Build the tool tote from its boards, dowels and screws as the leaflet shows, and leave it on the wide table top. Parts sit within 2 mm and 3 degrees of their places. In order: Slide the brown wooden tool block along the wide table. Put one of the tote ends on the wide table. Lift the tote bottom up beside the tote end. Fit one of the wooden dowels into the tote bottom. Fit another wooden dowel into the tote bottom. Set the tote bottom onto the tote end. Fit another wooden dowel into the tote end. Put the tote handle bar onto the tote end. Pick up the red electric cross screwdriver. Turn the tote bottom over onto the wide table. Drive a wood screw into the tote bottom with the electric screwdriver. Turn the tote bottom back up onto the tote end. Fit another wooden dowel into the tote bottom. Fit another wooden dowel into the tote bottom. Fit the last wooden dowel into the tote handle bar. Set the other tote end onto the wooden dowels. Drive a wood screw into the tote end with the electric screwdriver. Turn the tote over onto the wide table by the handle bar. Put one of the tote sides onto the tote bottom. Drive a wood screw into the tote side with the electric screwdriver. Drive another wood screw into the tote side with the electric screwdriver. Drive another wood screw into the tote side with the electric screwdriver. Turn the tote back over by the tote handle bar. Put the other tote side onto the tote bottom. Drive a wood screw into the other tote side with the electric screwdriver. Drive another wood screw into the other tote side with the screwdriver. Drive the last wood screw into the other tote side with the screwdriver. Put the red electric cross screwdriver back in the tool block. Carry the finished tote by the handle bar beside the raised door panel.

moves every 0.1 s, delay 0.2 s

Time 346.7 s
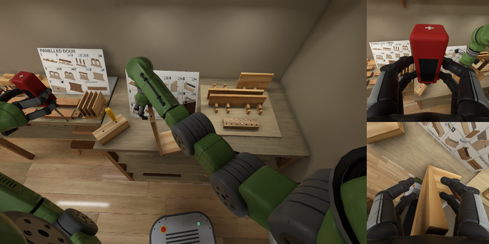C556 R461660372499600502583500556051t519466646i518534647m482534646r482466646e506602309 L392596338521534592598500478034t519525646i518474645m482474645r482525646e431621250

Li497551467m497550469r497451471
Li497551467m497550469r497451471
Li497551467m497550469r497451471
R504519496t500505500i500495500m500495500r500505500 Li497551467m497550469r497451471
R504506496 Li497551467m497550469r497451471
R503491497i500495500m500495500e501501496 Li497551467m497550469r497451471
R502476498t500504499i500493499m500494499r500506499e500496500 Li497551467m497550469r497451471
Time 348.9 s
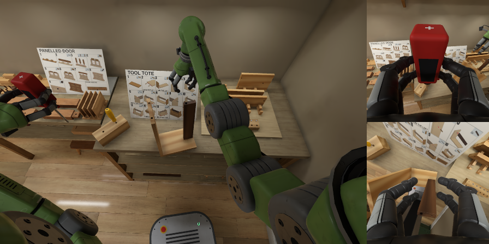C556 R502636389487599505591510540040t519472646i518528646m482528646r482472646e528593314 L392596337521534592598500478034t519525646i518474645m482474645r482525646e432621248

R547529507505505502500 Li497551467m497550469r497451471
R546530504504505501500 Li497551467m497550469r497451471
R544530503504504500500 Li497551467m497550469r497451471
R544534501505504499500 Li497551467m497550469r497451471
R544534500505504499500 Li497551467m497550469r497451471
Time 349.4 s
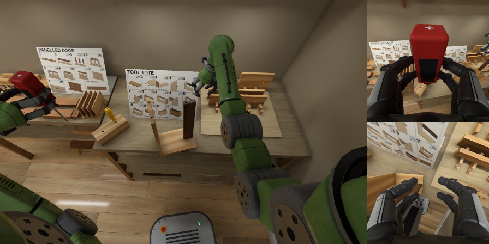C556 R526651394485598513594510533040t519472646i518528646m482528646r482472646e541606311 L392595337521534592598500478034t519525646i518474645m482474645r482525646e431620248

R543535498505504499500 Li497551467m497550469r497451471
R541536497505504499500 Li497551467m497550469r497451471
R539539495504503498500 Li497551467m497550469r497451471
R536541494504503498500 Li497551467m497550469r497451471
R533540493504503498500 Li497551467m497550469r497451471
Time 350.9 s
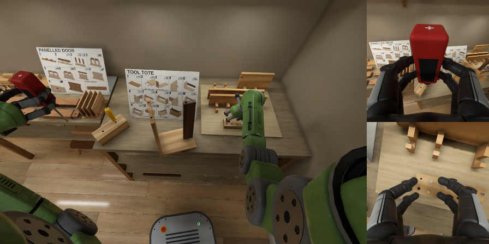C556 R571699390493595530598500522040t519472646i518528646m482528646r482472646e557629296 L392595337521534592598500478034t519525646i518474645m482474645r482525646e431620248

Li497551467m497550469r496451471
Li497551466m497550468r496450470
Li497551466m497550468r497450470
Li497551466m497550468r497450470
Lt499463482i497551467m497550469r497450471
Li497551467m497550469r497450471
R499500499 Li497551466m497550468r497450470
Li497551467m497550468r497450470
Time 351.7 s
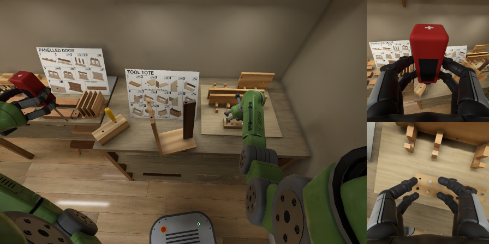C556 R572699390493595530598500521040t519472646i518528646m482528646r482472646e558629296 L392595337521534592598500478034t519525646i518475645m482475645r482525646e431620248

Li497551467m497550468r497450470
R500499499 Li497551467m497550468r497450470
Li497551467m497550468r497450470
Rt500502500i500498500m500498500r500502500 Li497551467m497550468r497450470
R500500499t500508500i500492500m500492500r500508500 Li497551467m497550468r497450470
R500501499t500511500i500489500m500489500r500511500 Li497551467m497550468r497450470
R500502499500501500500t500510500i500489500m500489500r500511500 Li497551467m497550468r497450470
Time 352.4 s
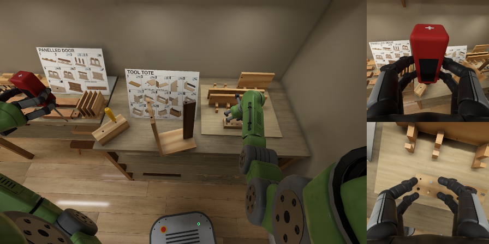C556 R571699390493595530598500521038t519473646i518528646m482527646r482473646e558629296 L392595337521534592598500478034t519525646i518475645m482475645r482525646e431620248

Rt500508497i500487496m500487496r500513496 Li497551467m497550468r497450470
R501501498t500501500i500499500m500499500r500501500 Li497551467m497550468r497450470
R501502498t500503499i500496499m500496499r500504499 Li497551467m497550468r497450470
R500502499t500514494i500480491m500480491r500520491 Li497551467m497550468r497450470
R500502500t500499501i500501501m500501501r500499501 Li497551467m497550468r497450470
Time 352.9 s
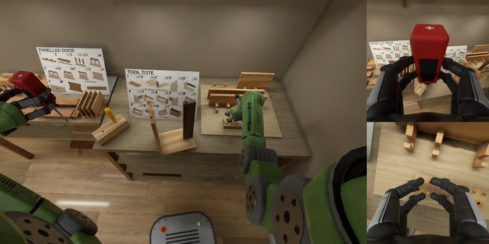C556 R571701390494595530598500521013t519485645i518514645m482514645r482486645e558629296 L392595337521534592598500478034t519525646i518475645m482475645r482525646e431620248

R500503499t500503499i500494498m500494498r500506498 Li497551467m497550468r497450470
R500504498t500493504i500510505m500509504r500492504 Li497551467m497550468r497450470
R500507499 Li497551467m497550468r497450470
R501510499 Li497551467m497550468r497450470
R501509499 Li497551467m497550468r497450470
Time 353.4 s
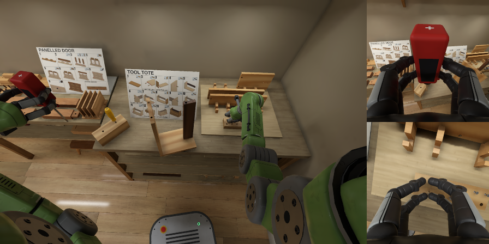C556 R571703390494595530598500520006t519488645i518510645m482510645r482490645e558629297 L392595337521534592598500478034t519525646i518475645m482475645r482525646e431620248

R501506499i500501500 Li497551467m497550468r497450470
Rr500499500 Li497551467m497550468r497450470
Li497551467m497550468r497450470
Li497551467m497550468r497450470
Li497551467m497550468r497450470
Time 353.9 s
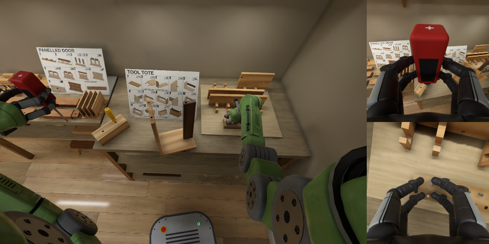C556 R571706390494595530598500520014t519485647i518515647m482514646r482486646e558629298 L392595337521534592598500478034t519525646i518475645m482475645r482525646e431620248

Li497551467m497550468r497450470
Rm500502501r500499501 Li497551466m497550468r497450470
Li497551466m497550468r497450470
Rt500503500i500497500m500499501r500501501 Li497551467m497550468r497450470
Rt500506500i500495500m500496500r500505500 Li497551467m497550468r497450470
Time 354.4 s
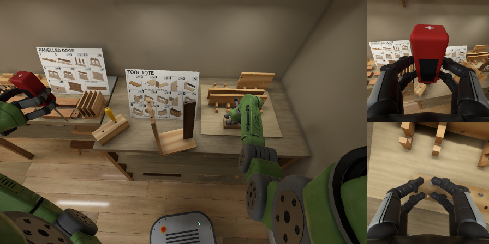C556 R571706390494595530598500521014t519485647i518515647m482514646r482486646e558629298 L392595338521534592598500478034t519525646i518475645m482475645r482525646e431620248

Rm500495500 Li497551467m497550468r497450470
Rt500506500i500495500m500494500r500506500 Li497551467m497550468r497450470
R500500499t500506500i500495500m500495500r500505500 Li497551467m497550468r497450470
Ri500495500m500500499r500501500 Li497551467m497550468r497450470
Rt500501500i500499500m500497499r500503499 Li497551467m497550468r497450470
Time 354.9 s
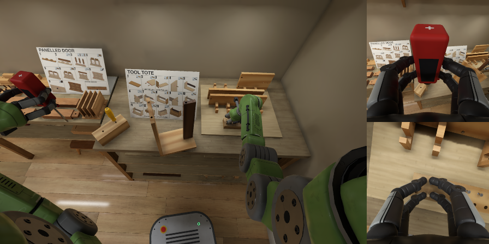C556 R572706390494595530598500520001t519492647i518510647m482511647r482489647e558629298 L392595338521534592598500478034t519525646i518475645m482475645r482525646e431620248

Rt500503498i500494497m500492497r500508497 Li497551467m497550468r497450470
Ri500495497r500507497 Li497551467m497550468r497450470
Rt500506496i500491495m500488495r500511495 Li497551467m497550468r497450470
Rt500503498i500496498m500493497r500506497 Li497551466m497550468r497450470
Rm500493498r500506498 Li497551466m497550468r497450470
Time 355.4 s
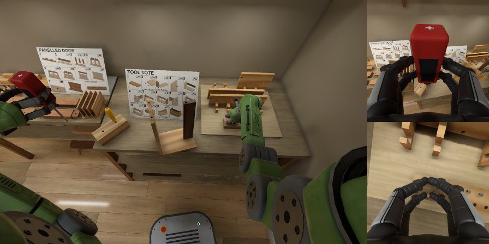C556 R571706390494595530598500521000t519495647i518507646m482510647r482490647e558629298 L392595338521534592598500478034t519525646i518475645m482475645r482525646e431620248

Li497551467m497550468r497450470
Li497551467m497550468r497450470
Rt500502499i500497499 Li497551467m497550468r497450470
Li497551467m497550468r497450470
Li497551467m497550468r497450470
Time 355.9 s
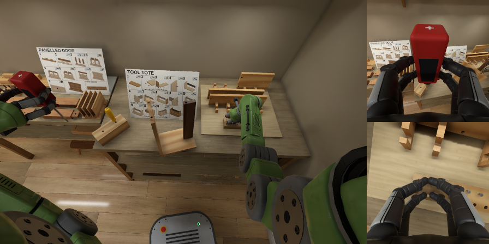C556 R571706390494595530598500521000t519494646i518507646m482510647r482490647e558629298 L392595338521534592598500478034t519525646i518475645m482475645r482525646e431620248

Li497551467m497550468r497450470
Li497551467m497550468r497450470
Li497551467m497550468r497450470
Li497551467m497550468r497450470
Li497551466m497550468r497450470
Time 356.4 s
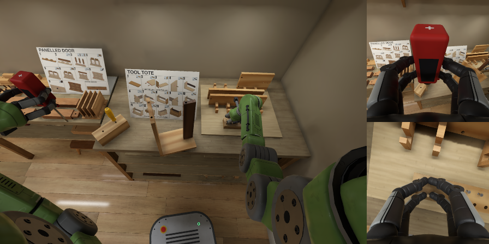C556 R571706390494595530598500521000t519494646i518507646m482510647r482490647e558629298 L392595338521534592598500478034t519525646i518475645m482475645r482525646e431620248

Li497551466m497550468r497450470
Li497551467m497550468r497450470
R500496499 Li497551467m497550468r497450470
R500491498501499500500 Li497551467m497550468r497450470
R501486499 Li497551467m497550468r497450470
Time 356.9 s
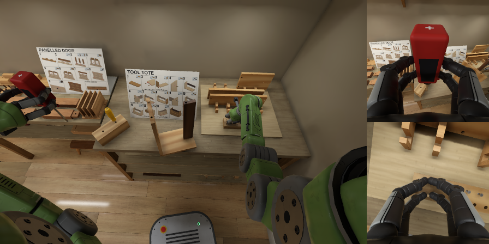C556 R571706390494595530598500521000t519494646i518507646m482510647r482490647e558629298 L392595338521534592598500478034t519525646i518475645m482475645r482525646e431620248

R501485498 Li497551467m497550468r497450470
R498479497 Li497551467m497550468r497450470
R494473493500499500500e496503493 Li497551467m497550468r497450470
R485467484500498500500e492507484 Li497551467m497550468r497450470
R476464475499497500500e489509477 Li497551467m497550468r497450470
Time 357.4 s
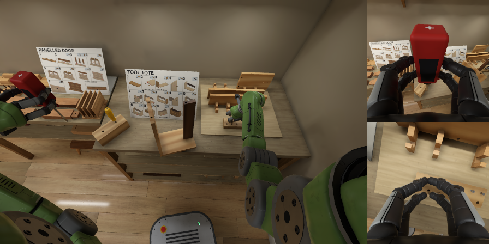C556 R571698389494595531598500521000t519494646i518507646m482510647r482490647e557629295 L392595337521534592598500478034t519525646i518475645m482475645r482525646e431620248

R472464471499496500500e488506475 Li497551467m497550468r497450470
R472466471499496500500 Li497551466m497550468r497450470
R472467472499496501500 Li497551466m497550468r497450470
R472469472499497501500 Li497551467m497550468r497450470
R472468473499497501500 Li497551467m497550468r497450470
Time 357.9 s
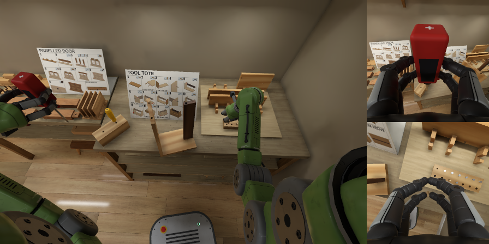C556 R558680376493595531596499527000t519494646i518507646m482510647r482490647e552634283 L392596338521534592598500478034t519525646i518475645m482475645r482525646e432621248

R473468473499496501500 Li497551467m497550468r497450470
R472468473499496500500 Li497551467m497550468r497450470
R470468474499496500500 Li497551467m497550468r497450470
R468470477499496501500 Li497551467m497550468r497450470
R465471479499496501500 Li497551467m497550468r497450470
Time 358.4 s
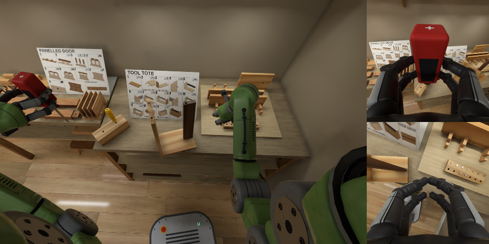C556 R543663362491595530594499533000t519494646i518507646m482510647r482490647e547633272 L392596338521534592598500478034t519525646i518475645m482475645r482525646e432621248

R462472482499496501500 Li497551467m497550468r497450470
R461472483499495501500 Li497551467m497550468r497450470
R460472484499495500500 Li497551467m497550468r497450470
R460473484499495500500 Li497551467m497550468r497450470
R460473484499496501500 Li497551467m497550468r497450470
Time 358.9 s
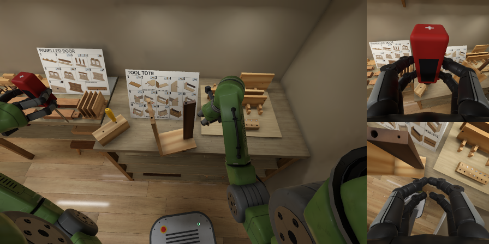C556 R524648353488595529592499540000t519494646i518507646m482510647r482490647e544627268 L392596338521534592598500478034t519525646i518475645m482475645r482525646e432621248

R459474486499496501500 Li497551467m497550468r497450470
R458477490500495501500 Li497551467m497550468r497450470
R456480495500495501500 Li497551467m497550468r497450470
R455482499500495501500 Li497551467m497550468r497450470
R454484502500495501500 Li497551467m497550468r497450470
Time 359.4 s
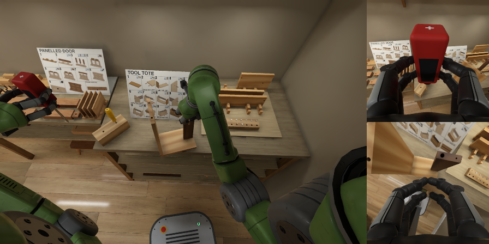C556 R501635347486595528588499547000t519494646i518507646m482510647r482490647e538618270 L392596338521534592598500478034t519525646i518475645m482475645r482525646e432621248

R453485503500495501500 Li497551467m497550468r497450470
R453485502500495501500 Li497551467m497550469r497450470
R456487502500495501500 Li497551467m497550469r497450470
R460490502500496501500 Li497551467m497550468r496450470
R473500501501497501500 Li497551467m497550468r496450470
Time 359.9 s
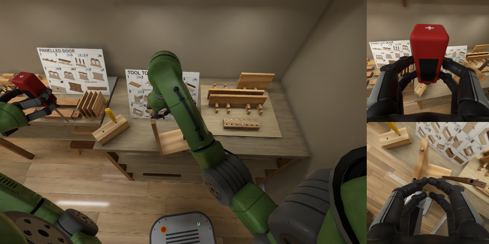C556 R476627348484595526584499555000t519494646i518507646m482510647r482490647e527609278 L392596338520535592598500478034t519525646i518475645m482475645r482525646e432621248

R488510501 Li497551467m497550468r496450470
R498510500 Li497551467m497550469r496450470
R502503499 Li497551467m497550469r496450470
Li497551467m497550468r496450470
Li497551467m497550468r496450470
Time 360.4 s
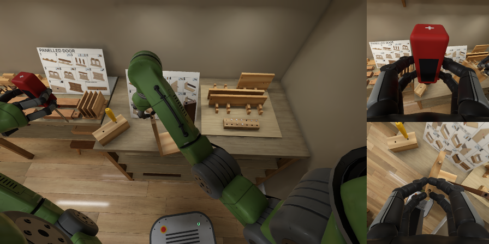C556 R466629349483595526582499557000t519494646i518507646m482510647r482490647e520607282 L392596338521534592598500478034t519525646i518475645m482475645r482525646e432621248

Rt500503499 Li497551467m497550468r496450470
Li497551467m497550469r496450470
Li497551467m497550469r496450470
Li497551467m497550468r496450470
Li497551467m497550468r496450470
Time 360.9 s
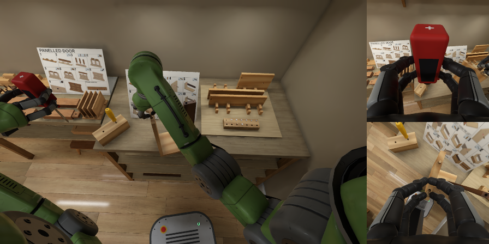C556 R466629349482595526582500557000t519494646i518507646m482510647r482490647e520608282 L392596338521534592598500478034t519525646i518475645m482475645r482525646e432621248

Rt500502499 Li497551467m497550468r496450470
R502499499 Li497551467m497550469r496450470
R503499499 Li497551467m497550469r496450470
Li497551467m497550469r496450470
Li497551467m497550468r496450470
Li497551467m497550468r496450470
Li497551467m497550469r496450470
R501499499 Li497551467m497550469r496450470
R501498501 Li497551467m497550469r496450470
R501497502t500503499 Li497551467m497550468r496450470
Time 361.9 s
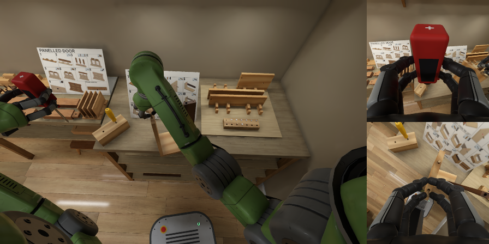C556 R466629349482595526582500557000t519494646i518507646m482510647r482490647e520608282 L392596338521534592598500478034t519525646i518475645m482475645r482525646e432621248

R502498501 Li497551467m497550468r496450470
Li497551467m497550469r496450470
Li497551467m497550469r496450470
R501499499 Li497551467m497550469r496450470
Li497551467m497550468r496450470
Li497551467m497550468r496450470
Li497551467m497550469r496450470
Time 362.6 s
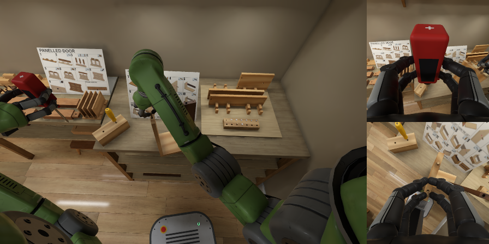C556 R466628350482595526582500557000t519494646i518507646m482510647r482490647e520607282 L392596338521534592598500478034t519525646i518475645m482475645r482525646e432621248

Li497551467m497550469r496450470
R502500499 Li497551467m497550469r496450470
R502502499 Li497551467m497550469r496450470
R501504499 Li497551467m497550469r496450470
R501504499 Li497551467m497550469r496450470
R501503499 Li497551467m497550469r496450470
R502503499 Li497551467m497550469r496450470
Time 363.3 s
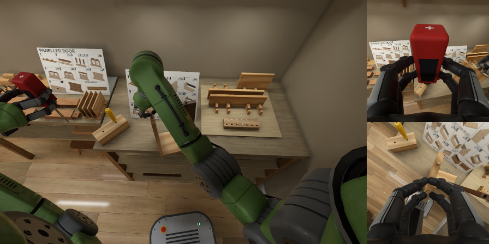C556 R466630350482595526582500558000t519494646i518507646m482510647r482490647e520608282 L392596338521534592598500478034t519525646i518475645m482475645r482525646e432621248

R502502499t500502498 Li497551467m497550469r496450470
R502502499 Li497551467m497550469r496450470
Rt500502499 Li497551467m497550469r496450470
Li497551467m497550469r496450470
Li497551467m497550469r496450470
Rt500500499i500499499m500496498r500505498 Li497551467m497550469r496450470
Rt500490501i500509501m500506500r500494500 Li497551467m497550469r496450470
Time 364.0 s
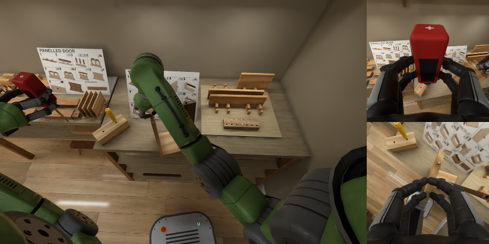C556 R466631350482595526582500557000t519494646i518507646m482510647r482490647e520609282 L392596338521534592598500478034t519525646i518475645m482475645r482525646e432621248

R501500499t500477501i500522501m500519500r500481500 Li497551467m497550469r496450470
Rt500474501i500526501m500523500r500477500 Li497551467m497550469r496450470
Li497551467m497550469r496450470
Li497551467m497550469r496450470
Li497551467m497550469r496450470
Li497551467m497550469r496450470
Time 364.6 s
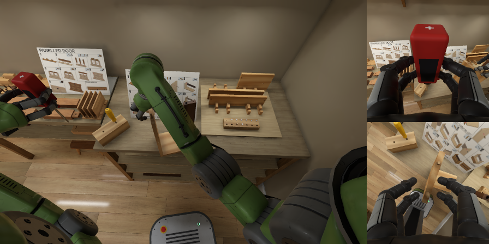C556 R466631350482595526582500557046t519468647i518530647m482530647r482470647e520609282 L392596338521534592598500478034t519525646i518475645m482475645r482525646e432621248

Li497551467m497550469r496450470
Li497551467m497550469r496450470
R501500499497500498500 Li497551467m497550469r496450470
R500500500491501494500 Li497551467m497550469r496450470
R500500502487501491500 Li497551467m497550469r496450470
R499500503485501490500 Li497551467m497550469r496450470
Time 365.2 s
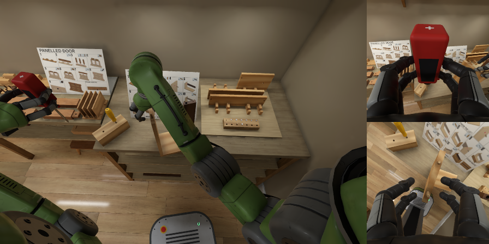C556 R466631350485596523582500557052t519466647i518534647m482533647r482466647e520608283 L392596338521534592598500478034t519525646i518475645m482475645r482525646e432621248

R500502502486500491500 Li497551467m497550469r496450470
R501502500491500494500 Li497551467m497550469r496450470
R502504498495500497500 Li497551467m497550469r496450470
R502505497 Li497551467m497550469r496450470
R503507497 Li497551467m497550469r496450470
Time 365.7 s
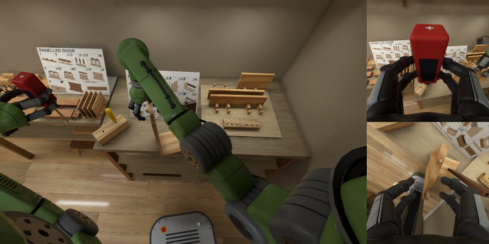C556 R466633351499600501582500557052t519466647i518534647m482533647r482466647e513593292 L392597337521535592598500478034t519525646i518475645m482475645r482525646e433621247

R504510496 Li497551467m497550469r496450470
R504517496 Li497551467m497550469r496450470
R504525495 Li497551467m497550469r496450470
R504534495 Li497551467m497550469r496450470
R503542496 Li497551467m497550469r496450470
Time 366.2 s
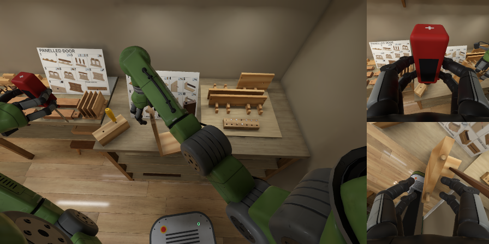C556 R466639350500600500582500557052t519466647i518534647m482533647r482466647e513596292 L392596338521534592598500478034t519525646i518475645m482475645r482525646e432621248

R503543497 Li497551467m497550469r496450470
R502532498 Li497551467m497550469r496450470
R502521499 Li497551467m497550469r496450470
R502522498500500499500 Li497551467m497550469r496450470
R502527498 Li497551467m497550469r496450470
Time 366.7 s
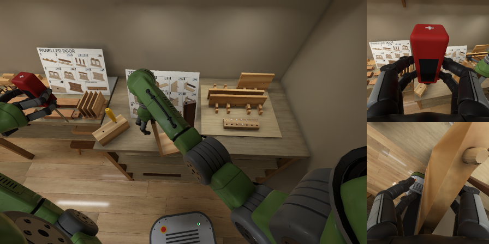C556 R467657349499600500582500557052t519466647i518534647m482533647r482466647e515607290 L392596338521534592598500478034t519525646i518475645m482475645r482525646e432621248

R502531499 Li497551467m497550469r496450470
R503532498 Li497551467m497550469r496450470
R504529498 Li497551467m497550469r496450470
Li497551467m497550469r496450470
Li497551467m497550469r496450470
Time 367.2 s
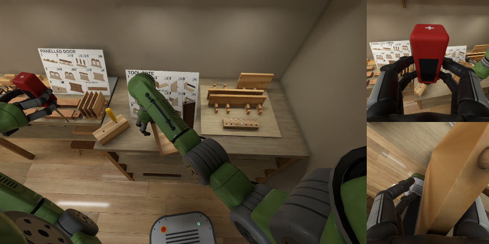C556 R465660351499600502582500557052t519466647i518534647m482533647r482466647e514609292 L392596338521534592598500478034t519525646i518475645m482475645r482525646e431621250

Re504505495 Li497551467m497550469r496450470
Li497551467m497550469r496450470
Li497551467m497550469r496450470
Li497551467m497550469r496450470
Li497551467m497550469r496450470
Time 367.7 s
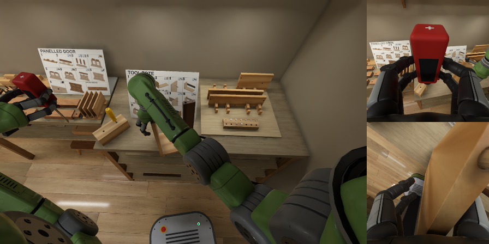C556 R465660351499600502582500557052t519466647i518534647m482533647r482466647e514608292 L392596338521534592598500478034t519525646i518475645m482475645r482525646e431621250

R504523498t500506500i500494500m500495500r500506500 Li497551467m497550469r496450470
R504510498 Li497551467m497550469r496450470
R504496498 Li497551467m497550469r496450470
R503481499t500508498i500489497m500489497r500511497 Li497551467m497550469r496450470
R502464499t500501500i500499500m500499500r500501500 Li497551467m497550469r496450470
R502450497i500501500 Li497551467m497550469r496450470
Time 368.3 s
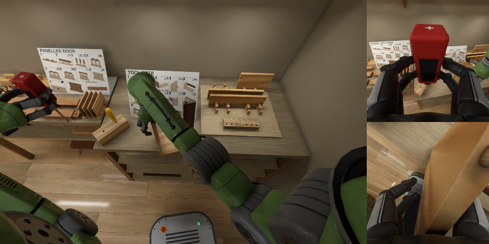C556 R467659349500600500582500557042t519471647i518529647m482529647r482471647e515607290 L392596338521534592598500478034t519525646i518475645m482475645r482525646e432621249

R503446498m500504501 Li497551467m497550469r496450470
R504449505 Li497551467m497550469r496450470
R507458517499502501500r500499500 Li497551467m497550469r496450470
R512471531498504503500 Li497551467m497550469r496450470
R517482542498505504500 Li497551467m497550469r496450470
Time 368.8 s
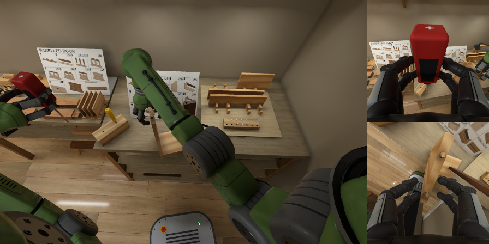C556 R467636350500600500582500557039t519473647i518528646m482528647r482473647e514593292 L392596337521534592598500478034t519525646i518475645m482475645r482525646e432621248

R521488547498506505500 Li497551467m497550469r496450470
R525495545499506505500e509493532 Li497551467m497550469r496450470
R530501542501506505500e513503529 Li497551467m497550469r496450470e501499500
R535508538502506505500 Li497551467m496550469r496450470
R539511535503506505500 Li497551467m496550469r496450470
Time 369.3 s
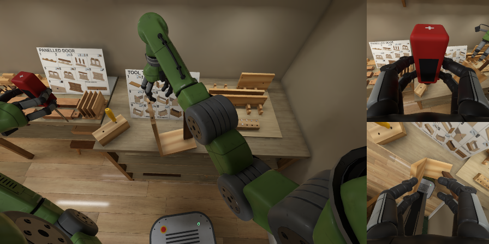C556 R476626371493600496587508549039t519473647i518528646m482528647r482472647e516582306 L392596337521535592598500478034t519525646i518475645m482475645r482525646e432620247

R542517532503506504500 Li497551467m496550469r496450470
R543519529504505503500 Li497551467m496550469r496450470
R544522525504505503500 Li497551467m496550469r496450470
R546524521505505503500e524523506 Li497551467m496550469r496450470e499499501
R548525518505505502500 Li497551467m496550469r496450470
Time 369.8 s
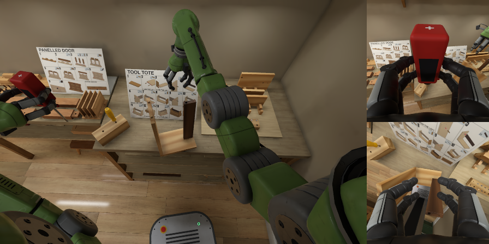C556 R495633390486599500591513540039t519473647i518528646m482528647r482472647e526585317 L392595337521534592598500478034t519525646i518475645m482475645r482525646e432620247

R548526515505504501500 Li497551467m496550469r496450470
R548526512505504501500 Li497551467m496550469r496450470
R547529508505504500500 Li497551467m496550469r496450470
R547530505505504500500 Li497551467m496550469r496450470
R547530502505504499500 Li497551467m496550469r496450470
